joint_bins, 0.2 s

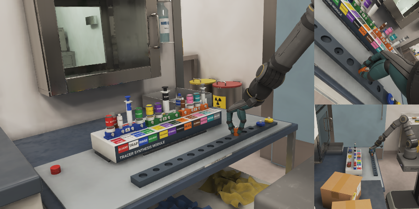R joints 70 30 43 123 12 2 -48, 455 -153 822, 0 0 -100, 100 -1 0, 7, tips 12 29 104, 20 49 106, 5 50 105. Torso joints 501. Base. Camera -69 567 1145, 77 -59 -25, -62 -78 -7

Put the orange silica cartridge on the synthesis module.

128 128 128 128 128 128 128 0 128 128 128 128 127 127 128 127 128 128 128 128 128
